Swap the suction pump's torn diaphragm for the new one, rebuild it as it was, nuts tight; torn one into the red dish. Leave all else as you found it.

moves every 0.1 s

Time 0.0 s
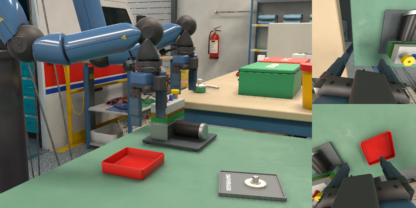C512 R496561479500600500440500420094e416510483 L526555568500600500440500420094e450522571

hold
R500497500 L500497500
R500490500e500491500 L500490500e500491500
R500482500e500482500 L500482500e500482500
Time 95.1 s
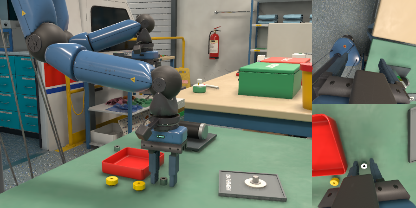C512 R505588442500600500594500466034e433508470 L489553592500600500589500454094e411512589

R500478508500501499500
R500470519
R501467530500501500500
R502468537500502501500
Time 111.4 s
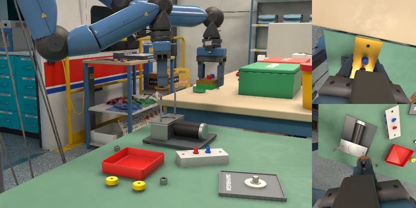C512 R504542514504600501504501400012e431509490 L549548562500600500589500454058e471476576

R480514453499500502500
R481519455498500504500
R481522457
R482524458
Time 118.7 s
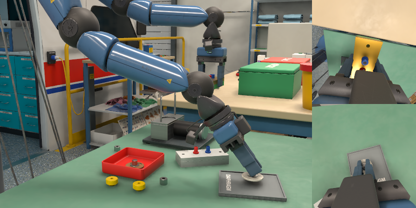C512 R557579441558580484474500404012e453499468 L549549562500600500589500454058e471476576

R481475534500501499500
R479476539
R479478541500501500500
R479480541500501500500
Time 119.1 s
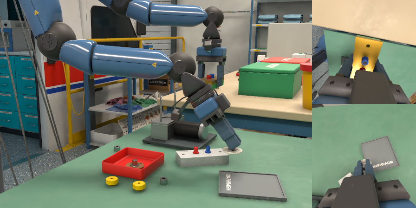C512 R548569459558580483472500404012e437508477 L548548562500600500589500454058e471476576

R479480541
R478481541500501500500
R478481541
R478481541501501500500
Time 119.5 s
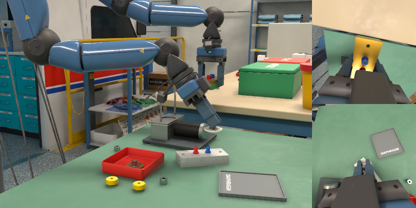C512 R539560477558580482471500404012e426511482 L549548562500600500589500454058e471476576

R478481542
R478482542500501499500
R479483542
R478484542500501500500
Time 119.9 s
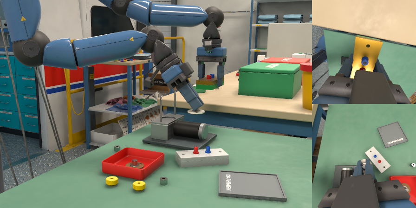C512 R530553495558579481469500405012e419512484 L549548562500600500589500454058e471476576

R478483542
R478484542501501500500
R478484543
R478485543500501500500
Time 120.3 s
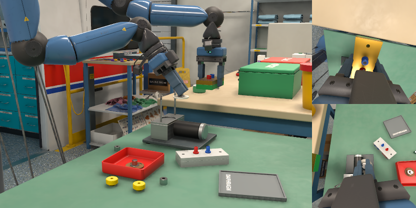C512 R520546514558579481468501405012e417512486 L549548562500600500589500454058e471476576

R478487542
R480491537
R485496529500501500500
R491501517
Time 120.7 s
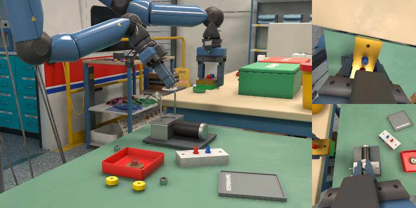C512 R513543529558579479466500406012e418512490 L549548562500600500589500454058e471476576

R496503505
R499502500
hold
hold
R498499500
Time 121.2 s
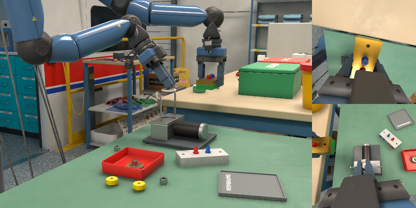C512 R513544529557579479466500406012e418512491 L549548562500600500589500454058e471476576

R498501500
R498510500
R498522500500499500500
R498532499
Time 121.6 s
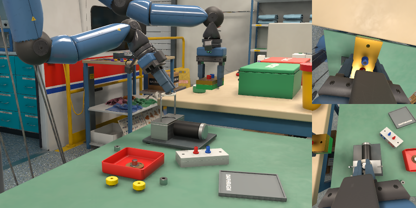C512 R512550530557579480467500406012e418512490 L549548562500600500589500454058e471476576

R498537499
R498537500501500500500
R498532501
R499520500
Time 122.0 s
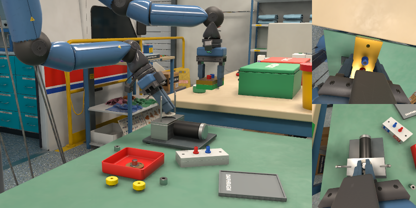C512 R512566529557580480467500406012e417512490 L549548562500600500589500454058e471476576

R499509500
hold
R498500500
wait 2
R499499500
hold
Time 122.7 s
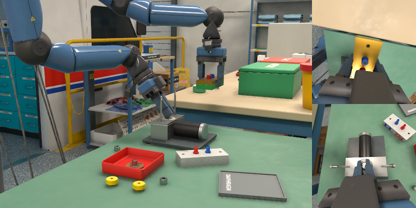C512 R512568530557580480467500406012e417512490 L549548562500600500589500454058e471476576

hold
hold
R499499500500500500518
hold
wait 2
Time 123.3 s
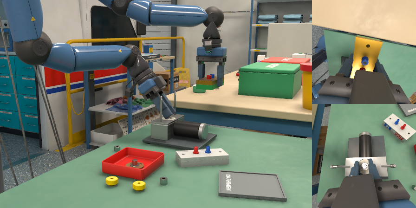C512 R512568530557580480467500406030e418512490 L549548562500600500589500454058e471476576

hold
hold
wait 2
R498489499
R498477499
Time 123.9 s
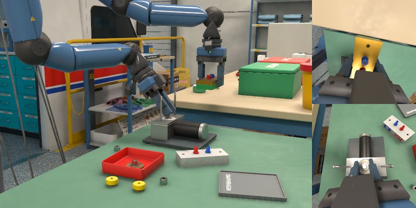C512 R512565529557580480467500406030e417512490 L549548562500600500589500454058e471476576

R499464499
R500456497500499501500
R503461489501497504500
R507472479502494507500 L498495498
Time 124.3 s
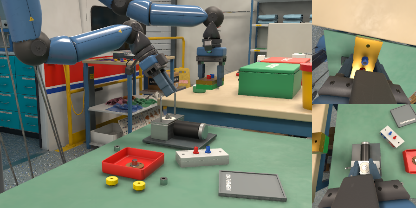C512 R513549526554582483470500404030e417512489 L548548562500600500589500454058e471476576

R511487470503491510500 L492494493
R513500464503490512500 L485493487
R513508462502489513500 L476491480
R512513462502489513540 L468489474
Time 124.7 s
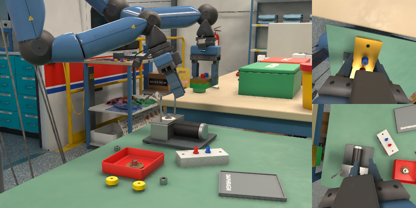C512 R520550510539592495486500401030e422512487 L541546556500600500589500454058e464483574

R512516463502489513540 L464490472
R512519462501489513540 L463490471
R513522462500489513540 L464491470
R512524463499489513540 L465492470
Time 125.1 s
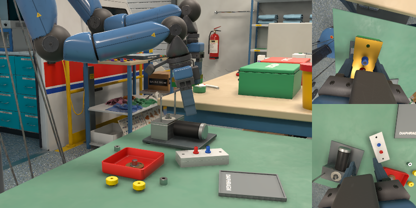C512 R526559494520598502503501400060e433509484 L525544543500600500589500454058e451494570

R512526463498489513527 L465494470
R511527464498490512500 L465496471
R509525470498492510500 L471500477
R506522478498494507500 L480504484
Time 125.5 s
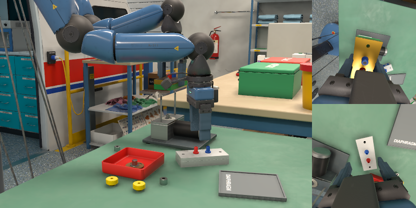C512 R531571479502600501517501401080e448503481 L512544531500600500589500454058e442499567

R503514488499497504500 L489504492
R500507497 L496501498
R500502501 L499499500
R499500501
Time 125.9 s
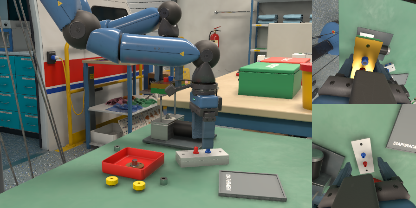C512 R531575477500600500519500402080e453501479 L510547530500600500589500454058e440500567

hold
hold
hold
L499498500
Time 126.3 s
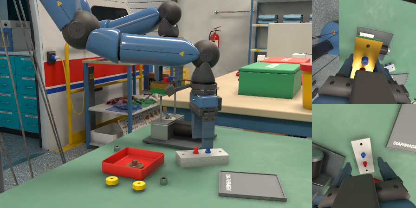C512 R531575477500600500519500402080e453501480 L510547530500600500589500454058e440500567

L499500500
L498501500
L499500500
L499500500
